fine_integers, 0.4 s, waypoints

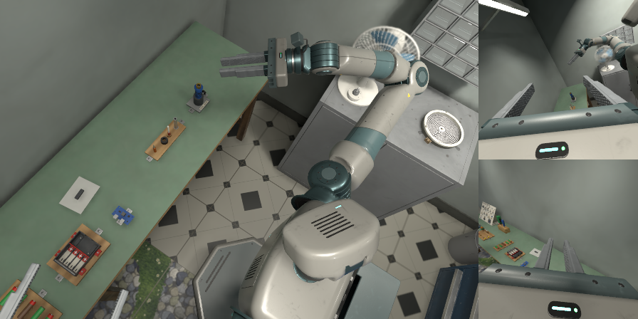R 478 -332 1422, 83 46 -32, 48 -88 -2, 27. L 382 259 1531, 30 -95 -7, -91 -26 -32, 128. Base. Camera 218 177 2094, 11 -40 -91, -84 -53 13
47828,-33207,142222,-22585,-5606,-16207,2688,38240,25852,153141,13548,-13789,16058,12800,0,0,0

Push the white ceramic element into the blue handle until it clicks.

53311,-33886,128455,-26837,-3798,-12293,2687,38372,25897,153056,13544,-13791,16066,12800,-6,6,2
